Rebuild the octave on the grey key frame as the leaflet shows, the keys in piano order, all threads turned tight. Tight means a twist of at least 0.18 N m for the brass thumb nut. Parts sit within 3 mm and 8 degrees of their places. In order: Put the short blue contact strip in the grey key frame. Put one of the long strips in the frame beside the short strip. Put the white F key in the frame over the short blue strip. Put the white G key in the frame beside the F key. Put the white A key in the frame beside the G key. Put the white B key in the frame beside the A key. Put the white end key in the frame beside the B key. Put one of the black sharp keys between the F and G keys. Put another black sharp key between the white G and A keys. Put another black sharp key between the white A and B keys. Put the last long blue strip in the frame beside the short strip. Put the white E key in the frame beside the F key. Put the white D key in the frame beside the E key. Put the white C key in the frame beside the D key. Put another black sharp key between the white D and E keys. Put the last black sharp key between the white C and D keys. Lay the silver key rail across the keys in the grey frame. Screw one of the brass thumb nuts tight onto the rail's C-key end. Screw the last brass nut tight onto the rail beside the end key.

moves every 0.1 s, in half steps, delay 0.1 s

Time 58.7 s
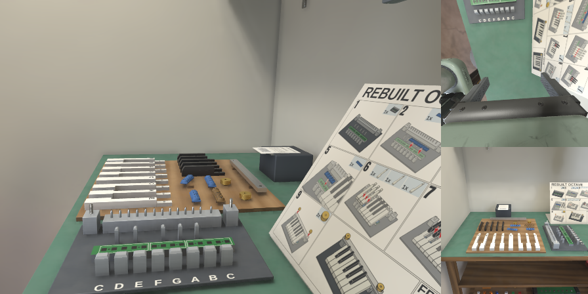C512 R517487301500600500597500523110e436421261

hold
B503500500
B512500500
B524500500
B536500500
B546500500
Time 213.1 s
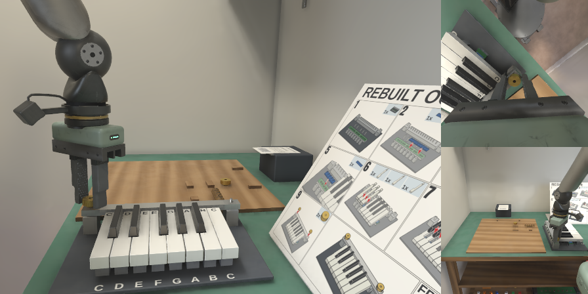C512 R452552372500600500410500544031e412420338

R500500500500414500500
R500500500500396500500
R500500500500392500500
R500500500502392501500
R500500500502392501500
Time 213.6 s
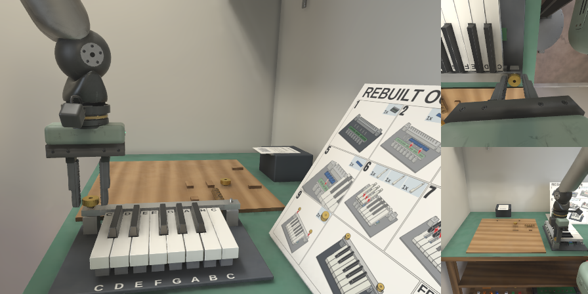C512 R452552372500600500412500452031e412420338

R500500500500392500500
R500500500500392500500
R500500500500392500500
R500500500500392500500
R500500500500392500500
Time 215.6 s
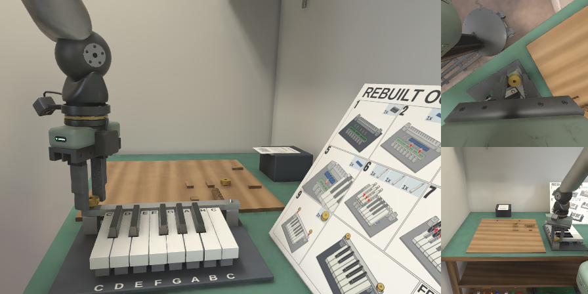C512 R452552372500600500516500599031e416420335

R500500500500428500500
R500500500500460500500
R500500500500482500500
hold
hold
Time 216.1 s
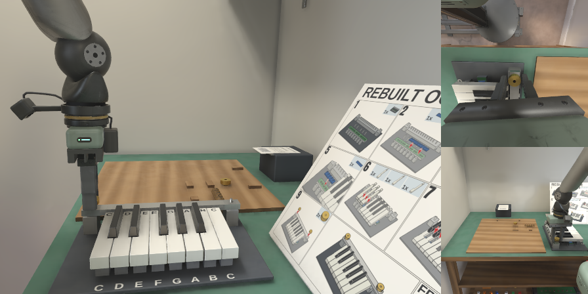C512 R452552372500600500468500595031e416420334

R500500500500502500469
hold
hold
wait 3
R500500500500546500500
R500500500500592500500
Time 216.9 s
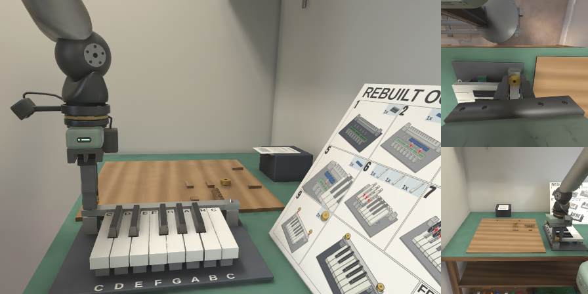C512 R452552372500600500473500596024e416420334

R500500500500606500500
R500500500500608500500
R500500500500608500500
R500500500500606500500
R500500500500608500500
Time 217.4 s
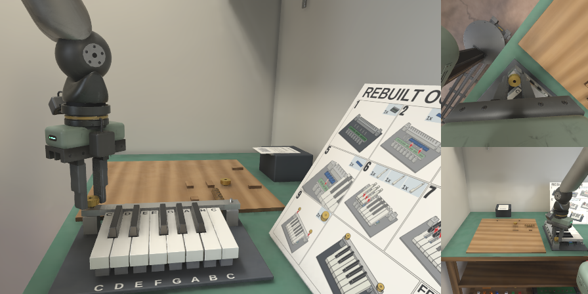C512 R452552372500600500568500573024e415420336

R500500500500608500500
R500500500500608500500
R500500500500608500500
R500500500500608500500
R500500500498608499500e503500499
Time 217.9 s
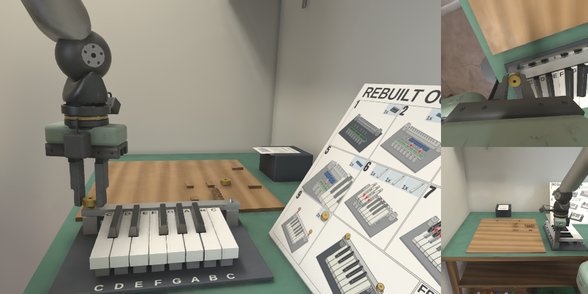C512 R452552372500600500599500488024e414420336

R500500500498608499500
R500500500500608500500
R500500500500606500500
R500500500500606500500
R500500500501608498500
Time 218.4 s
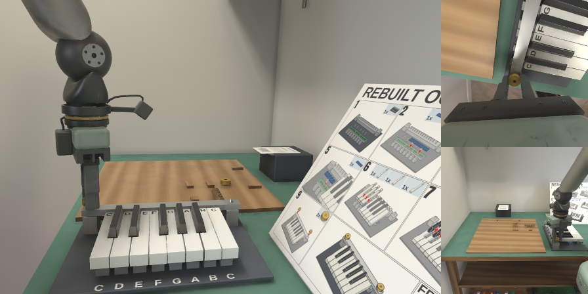C512 R452552372500600500531500405024e414420337

R500500500500608500500
R500500500500608500500
R500502500500608500500
R500502500500608500500
R500500500500608500500
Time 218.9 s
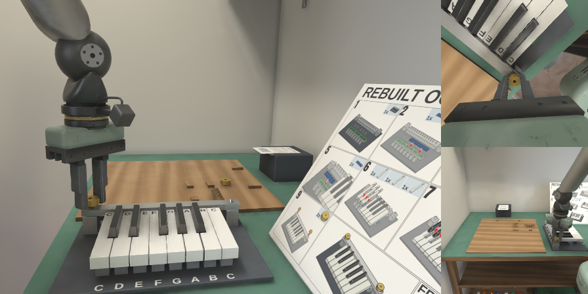C512 R452552372500600500434500425023e413420338

R500500500498608499500
R500502500498608499500
R500502500500608500500
R500502500500602500500
R500502500500572500500
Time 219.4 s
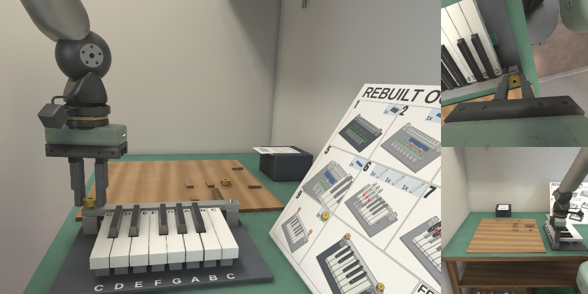C512 R452553372500600500402500519023e412420339

R500500500500540500510
R500500500500518500508
R500500500500498500500
R500502500500454500500
R500500500500412500500e508500492
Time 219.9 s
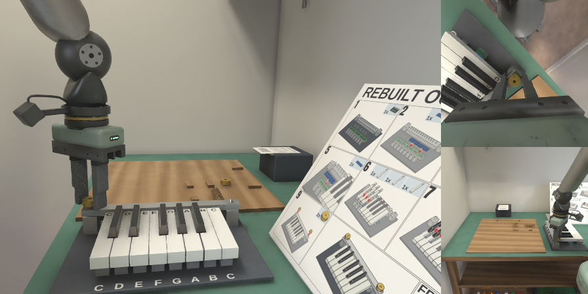C512 R452553372500600500410500543031e412420339

R500500500500394500500
R500500500500392500500
R499500502500392500500
R500500500500392500500
R501500498500392500500
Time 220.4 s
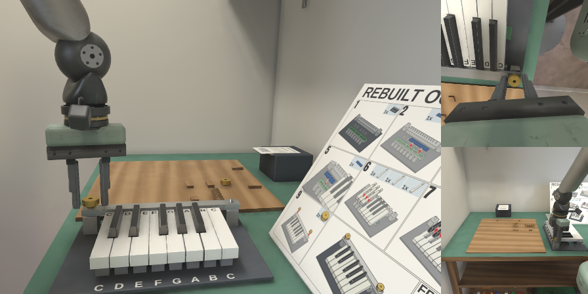C512 R452553372500600500418500443031e413420338

R500500500499392502500
R500500500499394502500
R500500500500394500500
R500500500500392500500
R500500500500392500500
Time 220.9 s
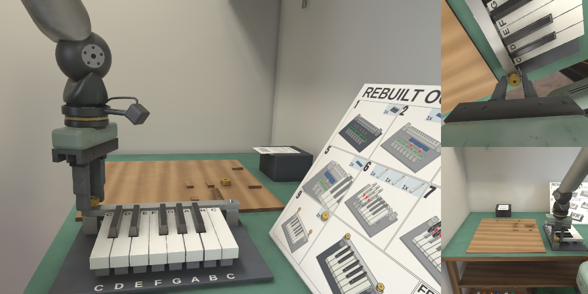C512 R452553372500600500507500400031e414420337

R500500500500392500500
R500500500500392500500
R500500500499394502500
R500500500499392502500
R500500500500392500500
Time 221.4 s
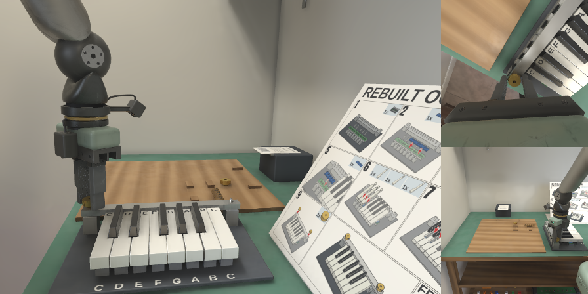C512 R452553372500600500590500455031e414420337

R500500500500392500500
R500500500500392500500e506500490
R500500500500394500500
R501500498500394500500
R499500502500392500500
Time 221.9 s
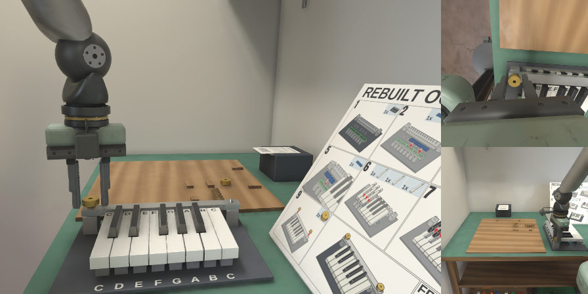C512 R452553372500600499584500554031e416420335

R500500500502392501500
R500500500502392501500
R500500500500392500500
R500500500500398500500
R500500500500428500500
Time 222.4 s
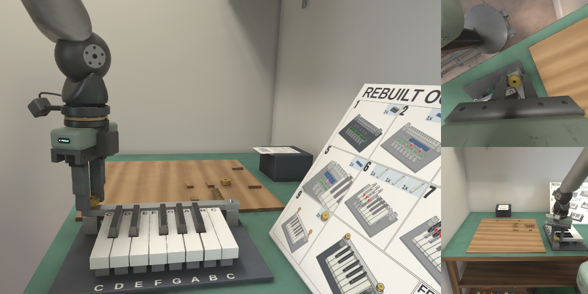C512 R452553372500600500496500600031e416420334

R501500498500460500500
R500500500500482500500
hold
hold
R500500500500500500469
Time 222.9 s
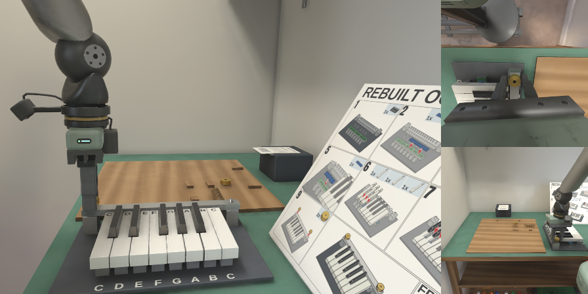C512 R452553372500600500468500595031e416420334

hold
hold
hold
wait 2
R500500500500546500500
R500500500500592500500
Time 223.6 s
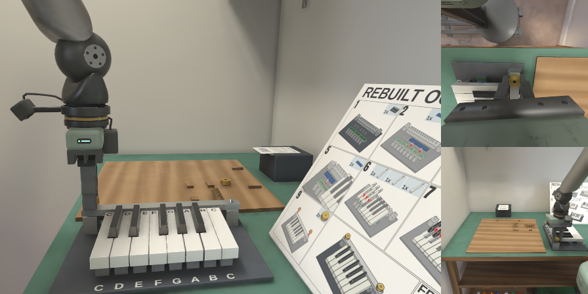C512 R452553372500600500473500596023e416420334

R500500500500606500500
R500500500500608500500
R500500500498608499500
R500500500498608499500
R500500500500608500500
